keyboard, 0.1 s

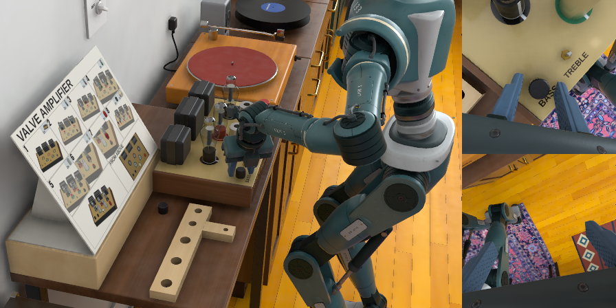R 412 776 2104, 0 100 0, 41 0 91, 110. L 66 995 1433, -11 93 36, 96 0 29, 40. Base. Camera 1848, 2 55 83, 100 -4 0

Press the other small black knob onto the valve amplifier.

L> r7 s1
